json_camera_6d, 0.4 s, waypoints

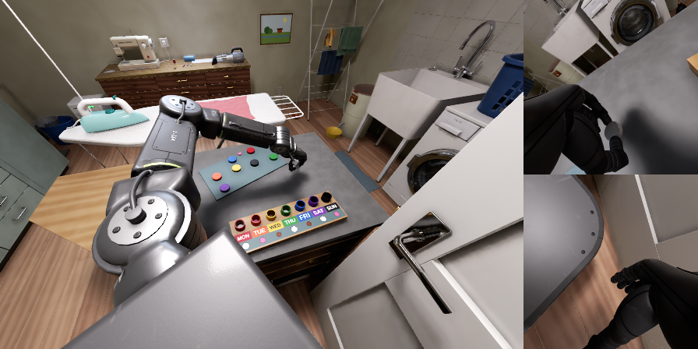R 167 895 543, -31 88 37, 67 -8 74, 81, tips 13 -10 103, 18 89 104, 3 90 105, -11 90 102, -24 88 86. L 145 -26 727, 0 68 73, -81 43 -40, 9, tips 15 -24 90, 15 -54 92, 5 -37 56, -8 -35 50, -18 -34 45. Base. Head 48 47. Camera 1363, 0 -68 -73
{"right": {"position": [0.167, 0.895, 0.543], "rotation": [-0.680, -0.474, 0.559, 0.666, -0.081, 0.741], "gripper": 0.081, "thumb": [0.013, -0.010, 0.103], "index": [0.018, 0.089, 0.104], "middle": [0.003, 0.090, 0.105], "ring": [-0.011, 0.090, 0.102], "little": [-0.024, 0.088, 0.086]}, "left": {"position": [0.145, -0.026, 0.727], "rotation": [0.588, 0.592, -0.551, -0.809, 0.432, -0.399], "gripper": 0.009, "thumb": [0.015, -0.024, 0.090], "index": [0.015, -0.054, 0.092], "middle": [0.005, -0.037, 0.056], "ring": [-0.008, -0.035, 0.050], "little": [-0.018, -0.034, 0.045]}, "base": [0.000, 0.000, 0.000], "head": [0.840, 0.817]}

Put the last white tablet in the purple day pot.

{"right": {"position": [0.168, 0.895, 0.543], "rotation": [-0.680, -0.474, 0.559, 0.666, -0.082, 0.741], "gripper": 0.081, "thumb": [0.013, -0.010, 0.103], "index": [0.018, 0.089, 0.104], "middle": [0.003, 0.090, 0.105], "ring": [-0.011, 0.090, 0.102], "little": [-0.024, 0.088, 0.086]}, "left": {"position": [0.180, 0.050, 0.656], "rotation": [0.372, 0.673, -0.639, -0.928, 0.270, -0.256], "gripper": 0.006, "thumb": [0.015, -0.026, 0.089], "index": [0.015, -0.051, 0.090], "middle": [0.005, -0.037, 0.056], "ring": [-0.009, -0.034, 0.050], "little": [-0.018, -0.034, 0.045]}, "base": [0.000, 0.000, 0.000], "head": [0.839, 0.817]}
